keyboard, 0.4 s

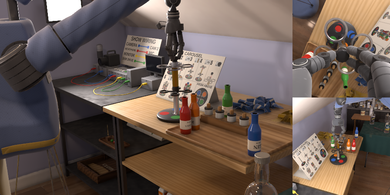R 115 353 1948, -1 100 0, 46 0 89, 23, tips 0 -23 176, 15 21 178, -15 23 177. Base. Camera 663, -2 27 96, 100 6 0

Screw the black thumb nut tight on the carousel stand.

> a1 w1 e34 x15
